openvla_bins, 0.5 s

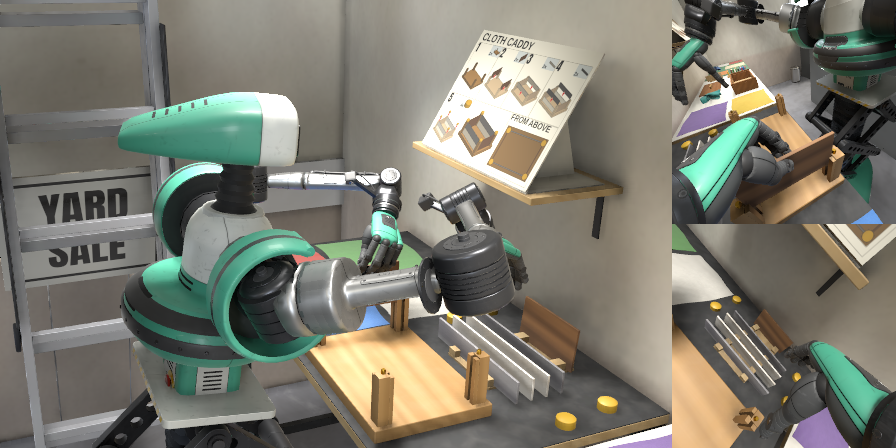R 284 123 1505, -1 94 33, 76 -21 62, 96, tips 15 -12 123, 21 106 124, 4 106 125, -13 107 122, -28 104 102. L 55 99 1724, -43 90 6, -26 -19 95, 0, tips 15 -40 124, 21 -55 126, 5 -53 125, -12 -51 121, -26 -49 109. Base. Camera 1660, 2 -94 -34

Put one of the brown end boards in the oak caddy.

128 128 128 128 128 128 255 128 128 128 128 128 128 128 128 128 128 128 128 128 128 128 128 137 132 128 128 128 0 128 128 128 128 128 128 128 128 128 128 128 128 128 128 128 128 128 128
